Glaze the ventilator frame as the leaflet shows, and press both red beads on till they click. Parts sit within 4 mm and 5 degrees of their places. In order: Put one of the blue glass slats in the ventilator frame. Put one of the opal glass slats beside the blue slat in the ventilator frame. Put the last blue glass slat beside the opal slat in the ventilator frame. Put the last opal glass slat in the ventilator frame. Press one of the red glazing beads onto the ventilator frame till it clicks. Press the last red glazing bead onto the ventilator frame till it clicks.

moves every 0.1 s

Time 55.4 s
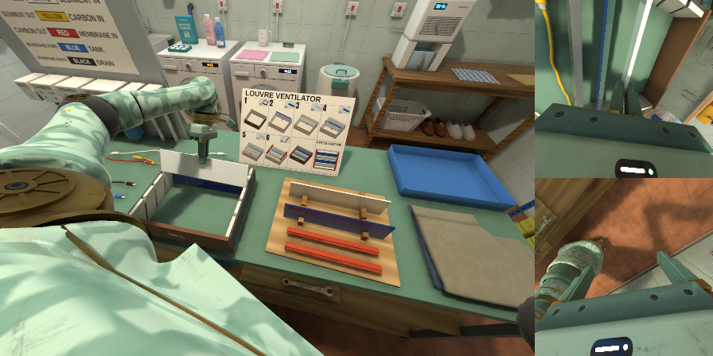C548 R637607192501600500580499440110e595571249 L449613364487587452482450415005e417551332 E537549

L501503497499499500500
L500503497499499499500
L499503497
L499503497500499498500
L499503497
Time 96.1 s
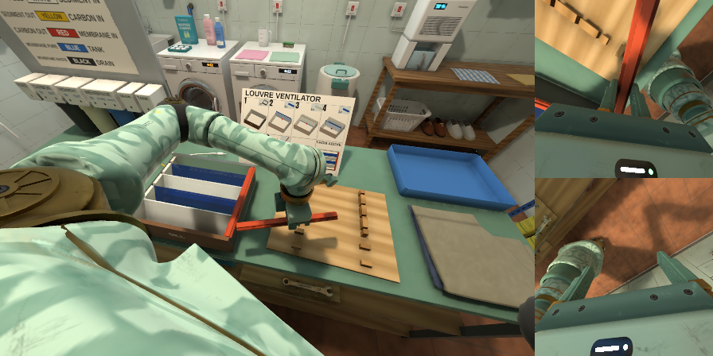C548 R637607192500600500580500440110e595571249 L517617312501600500515500401022e454557342 E537549

L448500521500483500500
L447500521500483500500
L447500521500483500500
L448500521500483501500
L448500521500483501500
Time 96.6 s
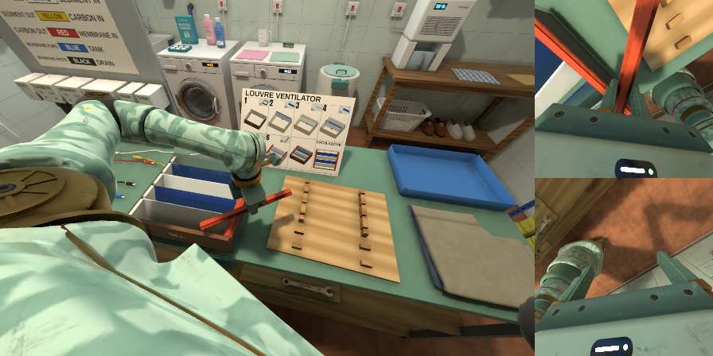C548 R637607192500600500580499440110e595571249 L490617323501600501544500410022e422551335 E537549

L448500520500483500500
L448500520500483500500
L449500521501483500500
L448500521501483500500
L448499521500484500500
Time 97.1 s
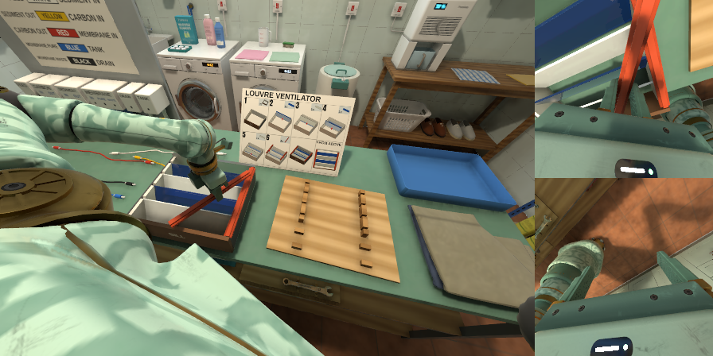C548 R637607192500600500580499440110e595571249 L463617334502600502570500428022e397540318 E537549

L449499520500484501500
L449500521500483501500
L449500521500483500500
L449500521500483500500e486488475
L448499520500483500500e488493476
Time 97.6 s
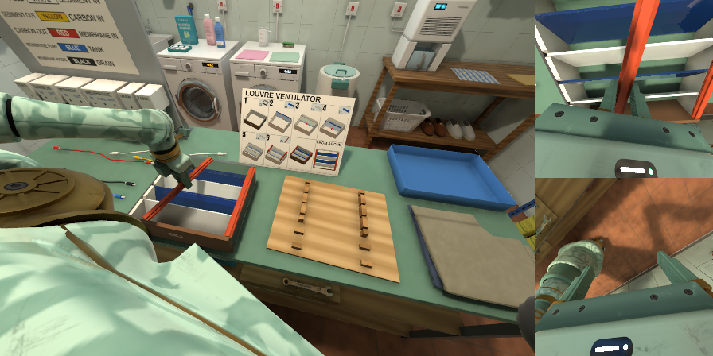C548 R637608192501600500580499440110e595571249 L436617345501600502588500453022e387532303 E537549

L449499520501483500500
L449500520501483500500
L452502520500484500500
L463510515500488500500
L476518510501493501500
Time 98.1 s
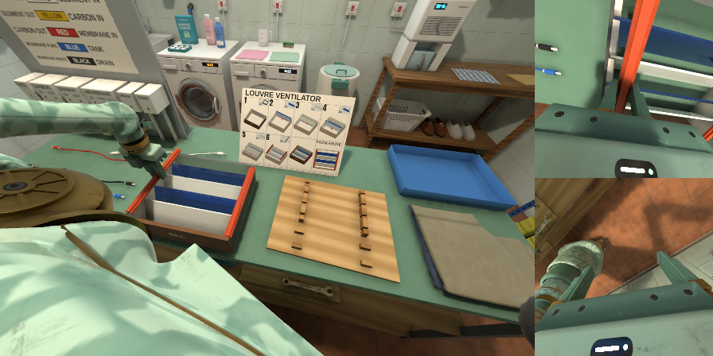C548 R637607192501600500580499440110e596571249 L414618354502600502597499477022e384529297 E537549

L489514504501497501500
hold
hold
hold
hold
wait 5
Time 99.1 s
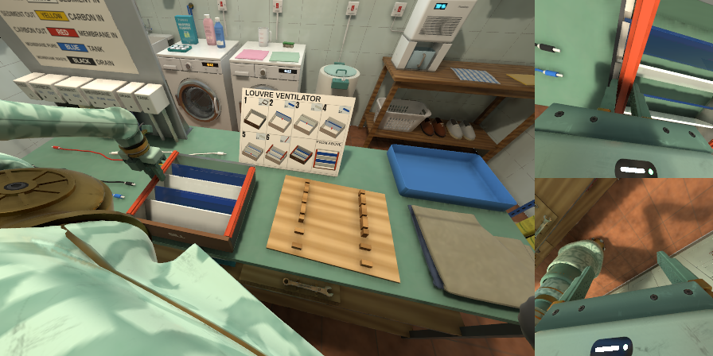C548 R637607192501600500580499440110e595571249 L411622355501600503598500480022e384530298 E537549

L501500500
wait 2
L500499500
hold
L499500500
L497501500
L495501500
